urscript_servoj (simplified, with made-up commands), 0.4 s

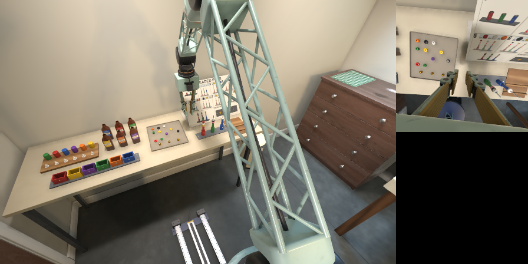R joints 7 48 85 -1 48 -4, 908 -111 170, -1 -1 -100, -5 -100 1, 26. Torso joints 146. Camera 58 178 803, 69 -28 -67, -38 -92 0
servoj([0.1215, 0.8384, 1.4801, -0.0142, 0.8332, -0.0647])
rq_move(217)
set_torso([0.146])

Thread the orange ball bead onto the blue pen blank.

servoj([0.0275, 0.9185, 1.3950, -0.0003, 0.8284, 0.0184])
